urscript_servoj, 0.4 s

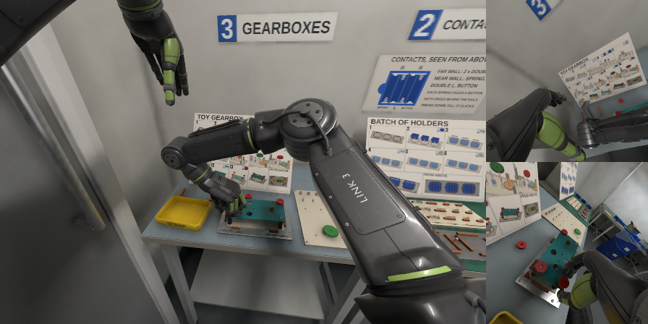R joints 117 12 -124 78 118 -109 172, 472 -164 62, -1 -3 -100, -50 -86 3, 30, tips 14 25 124, 24 69 125, 7 69 126, -10 40 66, -21 39 60. L joints 128 -8 -71 38 86 -95 30, 516 -80 387, -1 0 -100, -94 33 1, 96, tips 15 12 123, 21 -106 124, 4 -106 125, -13 -107 122, -28 -104 102. Torso joints 259. Base. Camera 105 -39 446, 79 -37 -50, -42 -91 0
servoj([2.0370, 0.2132, -2.1713, 1.3589, 2.0562, -1.9094, 3.0028]) # right
rq_move(176) # right
set_thumb([0.014, 0.025, 0.124]) # right
set_index([0.024, 0.069, 0.125]) # right
set_middle([0.007, 0.069, 0.126]) # right
set_ring([-0.010, 0.040, 0.066]) # right
set_little([-0.021, 0.039, 0.060]) # right
servoj([2.2387, -0.1352, -1.2470, 0.6659, 1.4939, -1.6640, 0.5287]) # left
rq_move(0) # left
set_thumb([0.015, 0.012, 0.123]) # left
set_index([0.021, -0.106, 0.124]) # left
set_middle([0.004, -0.106, 0.125]) # left
set_ring([-0.013, -0.107, 0.122]) # left
set_little([-0.028, -0.104, 0.102]) # left
set_torso([0.259])
set_base([0.000, 0.000, 0.0000])

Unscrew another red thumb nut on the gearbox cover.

servoj([2.0341, 0.2170, -2.1695, 1.3577, 2.0581, -1.9093, 3.0022]) # right
rq_move(189) # right
set_thumb([0.015, 0.028, 0.124]) # right
set_index([0.024, 0.066, 0.125]) # right
set_middle([0.007, 0.065, 0.126]) # right
set_little([-0.021, 0.039, 0.059]) # right
